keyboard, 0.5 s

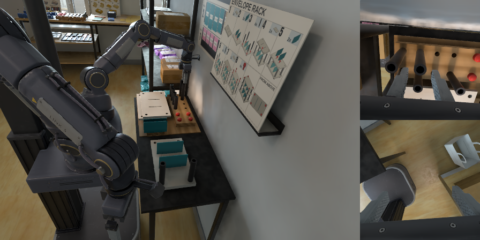R -99 530 287, 0 100 0, -14 0 -99, 110. L 80 586 1255, 0 100 0, 20 0 -98, 40. Base. Camera 772, 5 59 81, 100 -9 0

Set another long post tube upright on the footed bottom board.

L> f56
